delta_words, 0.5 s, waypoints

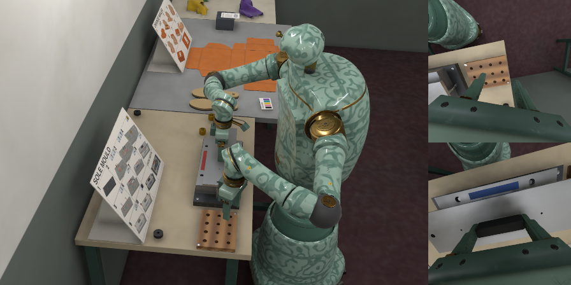R 69 1143 1433, 0 100 -1, -8 -1 -100, 90. L 94 1090 1069, 0 100 -1, -48 -1 -88, 59. Base. Camera 1262, 2 61 79, 100 -4 0

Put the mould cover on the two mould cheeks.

R down 7 tipaway 0 close 10 L right 0 B500500500
